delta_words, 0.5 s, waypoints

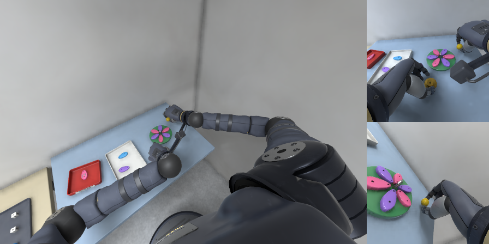R -83 552 506, -26 86 44, -78 -46 43, 9, tips 16 30 124, 15 64 125, 6 45 63, -10 43 56, -22 42 51. L -84 556 307, 22 88 41, 88 0 -48, 20, tips 14 -22 124, 16 -71 126, 6 -43 74, -10 -41 66, -22 -39 59. Base. Camera 587, 0 75 66, 100 0 0

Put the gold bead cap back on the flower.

R right 0 close 9t501513496i503486496m500500500r500500500l500500500 L down 17 tipaway 0t500500500i500500500m500500500r500500499l500500500 B500500500
